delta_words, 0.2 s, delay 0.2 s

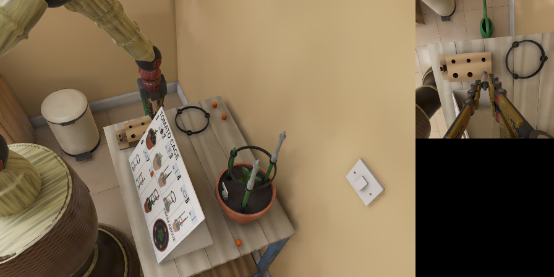R -153 999 808, 0 100 0, 95 0 32, 16. Base. Camera 1838, 3 82 57, 100 -4 0

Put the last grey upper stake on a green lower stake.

R up 9 tipaway 0 close 16 B500500500
